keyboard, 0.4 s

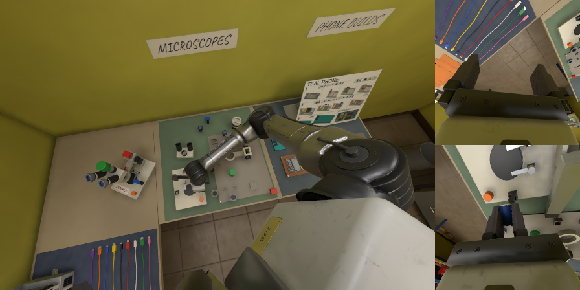R -86 781 92, -3 98 -18, -12 18 98, 18. L -367 503 -237, 0 100 0, 64 0 77, 94. Base. Head -50 69. Camera 1645, 0 93 36, 100 0 0

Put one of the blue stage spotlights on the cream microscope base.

R> f3 x18
